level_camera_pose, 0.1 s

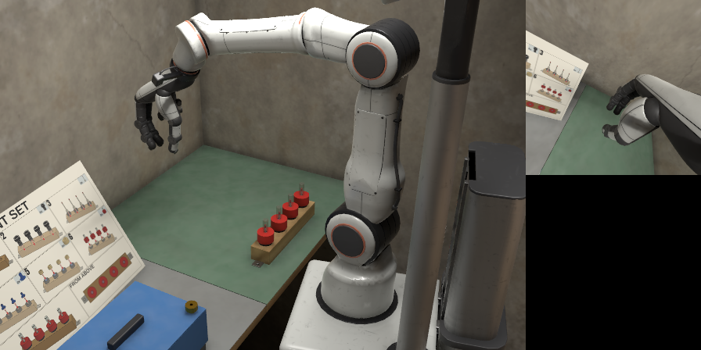R -236 662 1322, 6 100 -3, -79 7 61, 36, tips 21 38 177, 34 95 178, 9 95 178, -14 57 93, -30 56 85. Base. Camera 959, 0 49 87, 100 1 0
R441666580506600497421507561036t500500500i500500500m500500500r500500500l500500500 B500500500

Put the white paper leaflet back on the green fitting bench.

R431663573508599494419510558036
